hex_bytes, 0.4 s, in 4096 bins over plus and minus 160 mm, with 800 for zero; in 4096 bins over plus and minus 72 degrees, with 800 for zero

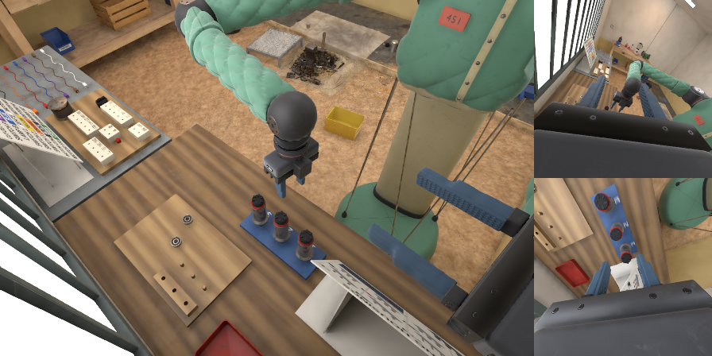R 26 599 439, 0 100 0, 79 0 62, 47. L 112 251 153, -65 10 75, 71 -26 65, 60. Base. Camera 888, -4 79 61, 100 5 0

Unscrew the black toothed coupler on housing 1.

73C7FC8D9802808C3593580080080080080080074C800800800
